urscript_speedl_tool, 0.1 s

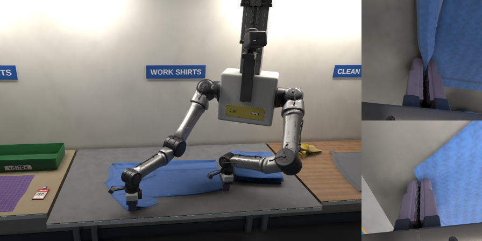R -219 930 1243, -1 100 0, -14 0 99, 3. L 268 930 1431, 0 100 0, -13 0 99, 4. Base. Camera 944, 1 35 94, 100 -2 0

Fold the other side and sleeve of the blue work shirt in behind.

speedl(in_tool([0.000, 0.000, 0.000, 0.00, 0.00, 0.00]), a=5) # right
rq_move(246) # right
speedl(in_tool([0.000, 0.000, 0.000, 0.00, 0.00, 0.00]), a=5) # left
rq_move(245) # left
set_base([0.000, 0.000, 0.00])
